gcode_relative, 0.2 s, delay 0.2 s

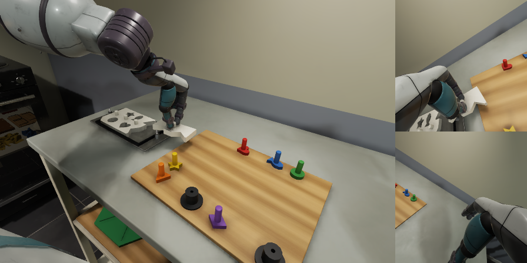R 383 -623 231, 1 1 -100, 94 -34 0, 119, tips 21 -14 152, 30 130 154, 6 130 155. L 663 -68 82, 0 1 -100, -98 22 0, 0, tips 22 -43 153, 24 -71 155, 9 -55 79. Camera 175 -281 362, 83 24 -51, 29 -96 3

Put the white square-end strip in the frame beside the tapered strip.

T1 G91 G1 X-0.1 Y-0.1 Z0.0
T2 G91 G1 X1.9 Y8.1 Z0.3 A0.3 B0.2 C-7.8 S0.0
